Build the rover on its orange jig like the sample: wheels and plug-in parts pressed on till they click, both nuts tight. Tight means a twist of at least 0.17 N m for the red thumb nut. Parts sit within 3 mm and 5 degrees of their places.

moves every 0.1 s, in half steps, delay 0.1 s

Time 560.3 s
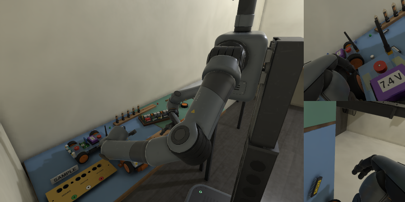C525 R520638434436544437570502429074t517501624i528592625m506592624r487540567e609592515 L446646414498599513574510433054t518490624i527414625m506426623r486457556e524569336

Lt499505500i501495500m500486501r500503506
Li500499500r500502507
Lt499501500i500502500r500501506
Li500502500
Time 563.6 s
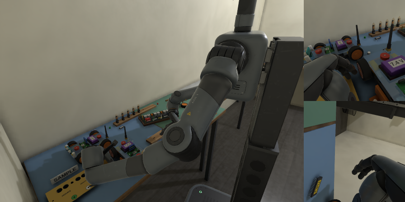C525 R520638434436544437571502429074t517501624i528592625m506592624r487540567e609592515 L446646401535589530567499425068t517496624i527411625m506412624r487460566e521574343

hold
L503500502
L506500506
L507500507
L509502508
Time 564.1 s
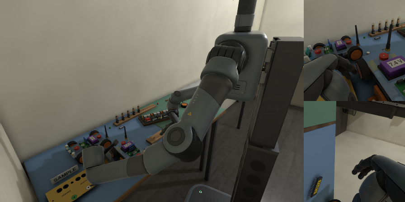C525 R520638434436544437571502429074t517501624i528592625m506592624r487540567e609592515 L447646402535589530567499425068t517496624i527411625m506412624r487460566e521574343

L509502508
L507502507
L511504509
L513506510
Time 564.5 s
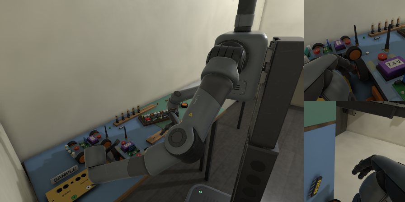C525 R519638433436544437571502429074t517501624i528592625m506592624r487540567e609592515 L448647402534589531567499426068t517496624i527411625m506412624r487460566e522574342

hold
L511504512
hold
hold
